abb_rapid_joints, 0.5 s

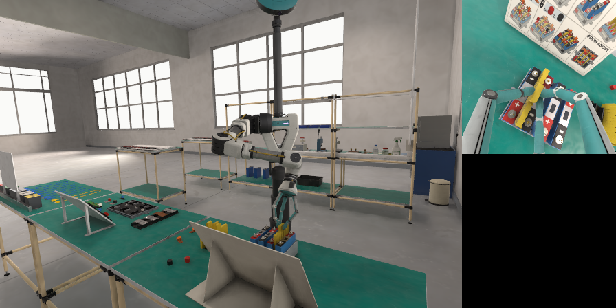R joints 79 20 -100 101 -136 92 24, 549 -42 149, 51 -26 -82, -47 -89 -1, 6, tips 0 -15 199, 5 4 198, -6 4 197. Torso joints 542. Base. Camera 1608 -115 622, -98 -12 -14, -12 99 -4
MoveAbsJ [78.5,20.2,-100.0,101.4,-135.9,91.9,24.1], vmax, fine, tool0;
g_MoveTo 6.1;
Set_thumb [0.0,-14.8,199.2];
Set_index [4.6,4.4,197.5];
Set_middle [-5.7,4.3,197.3];
Set_torso [541.7];
Set_base [0.0,0.0,0.0];

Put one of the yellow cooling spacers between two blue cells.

MoveAbsJ [75.7,19.4,-101.6,98.8,-138.8,89.5,24.8], vmax, fine, tool0;
g_MoveTo 9.1;
Set_thumb [-1.0,7.1,190.8];
Set_index [-1.0,-11.2,192.5];
Set_middle [1.8,-8.7,192.3];
Set_base [0.1,0.0,0.0];
